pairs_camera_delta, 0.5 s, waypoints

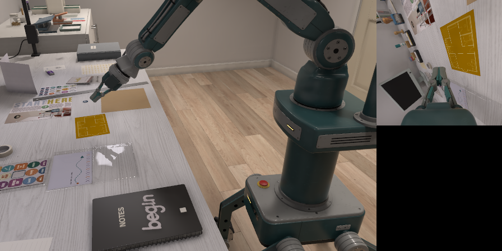R -294 -88 979, -74 63 22, 67 68 30, 0. Base. Camera 476, 0 -89 -46

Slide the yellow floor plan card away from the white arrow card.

position x=-46 y=+41 z=+14 rotation rx=+3.9 ry=-15.1 rz=+2.4 | base forward=+0 left=+0 turn_left=+0.0
